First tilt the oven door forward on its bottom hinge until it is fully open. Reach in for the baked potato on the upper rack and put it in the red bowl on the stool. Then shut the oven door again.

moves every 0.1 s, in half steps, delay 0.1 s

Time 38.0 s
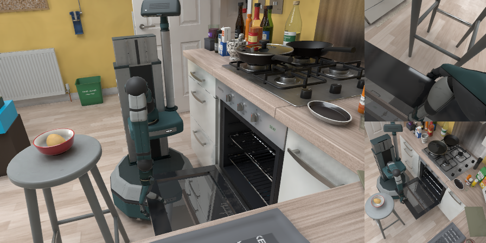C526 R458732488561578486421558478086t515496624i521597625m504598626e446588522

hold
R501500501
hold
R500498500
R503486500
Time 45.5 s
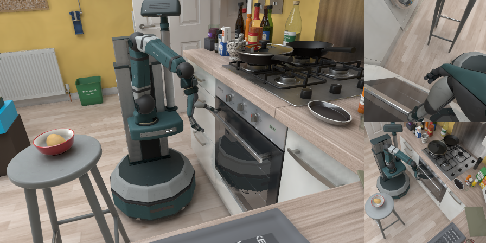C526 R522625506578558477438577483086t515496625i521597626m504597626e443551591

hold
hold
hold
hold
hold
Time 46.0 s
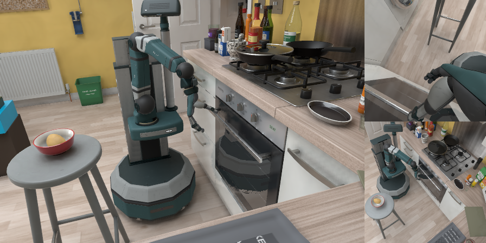C526 R522625506578558477438577483086t515496625i521597626m504597626e443551591

hold
hold
hold
hold
hold
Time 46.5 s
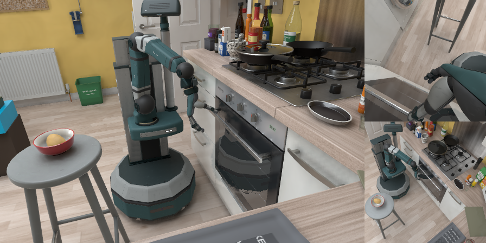C526 R522625506578558477438577483086t515496625i521597626m504597626e443551591

done
